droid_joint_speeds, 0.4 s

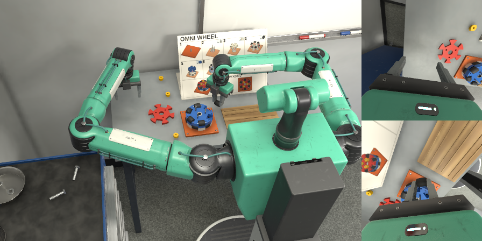R joints 92 8 -92 93 -88 89 -44, 525 81 101, 0 0 -100, -77 -63 1, 27. L joints 106 69 -101 96 96 -93 27, 569 469 156, -1 0 -100, 0 -100 0, 85. Torso joints 567. Base. Camera -615 450 1362, 64 -11 -76, -17 -99 1

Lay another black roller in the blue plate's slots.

[-0.03, -0.21, -0.02, -0.19, -0.03, -0.03, 0.38, 0.88, 0.00, 0.00, 0.00, 0.00, 0.00, 0.00, 0.01, 0.23, 0.000, 0.000, 0.000, 0.000]
